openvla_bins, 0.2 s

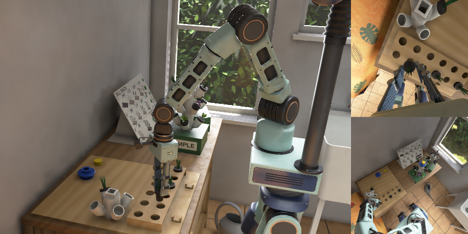R -50 236 1210, -6 92 39, -49 -37 79, 38. Base. Camera 790, 5 -93 -36

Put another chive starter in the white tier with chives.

121 108 101 150 132 136 66 128 128 128
